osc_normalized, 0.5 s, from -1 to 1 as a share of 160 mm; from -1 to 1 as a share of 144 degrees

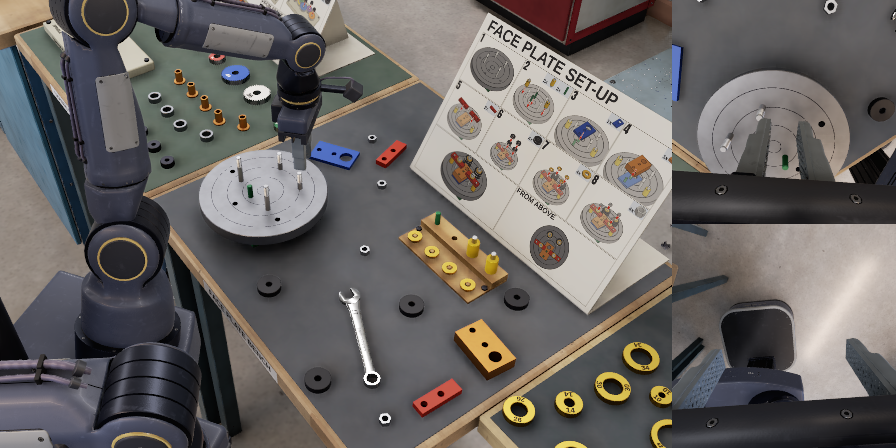R 398 -199 310, 0 0 -100, 0 -100 0, 110. L 206 507 157, -1 0 -100, 15 -99 0, 23. Base. Camera 650 -456 1046, -26 66 -70, 93 36 -1

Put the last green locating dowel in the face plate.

[0.003, 0.001, -0.001, 0.000, 0.000, 0.000, -1.00, 0.781, 0.213, -0.133, 0.000, -0.002, 0.104, 0.58, 0.000, 0.000, 0.000]
